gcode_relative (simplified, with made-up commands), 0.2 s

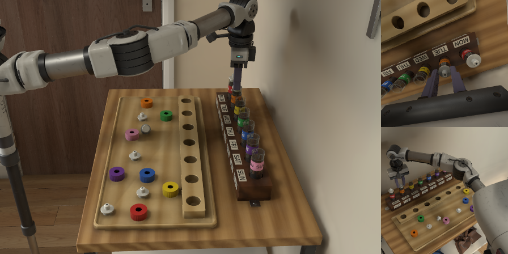R 795 365 129, 1 0 -100, -15 99 0, 27. Base. Camera 939 -804 696, -20 83 -53, 97 25 2

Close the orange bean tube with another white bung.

G91 G1 X-0.2 Y-0.7 Z7.1
